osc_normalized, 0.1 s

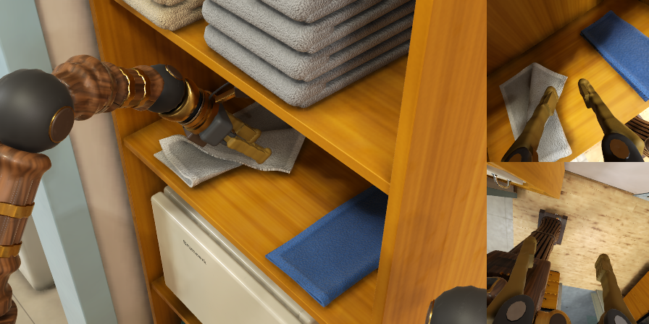R 388 -195 1400, 0 0 -100, 0 -100 0, 100. L 599 350 1337, 64 -26 -73, -37 -93 1, 37. Camera 27 -363 2137, 45 58 -68, 77 -63 -4

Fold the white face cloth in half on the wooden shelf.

[0.000, 0.000, 0.000, 0.000, 0.000, 0.000, -1.00, 0.046, 0.018, -0.054, 0.012, 0.019, -0.109, 0.27]
